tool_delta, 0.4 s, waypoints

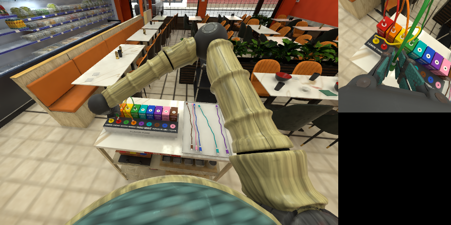R -316 506 501, -15 78 61, 97 -1 25, 14. Base. Head -11 46. Camera 1688, 0 72 70, 100 0 0

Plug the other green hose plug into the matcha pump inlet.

R454474577485537514486 B500500500
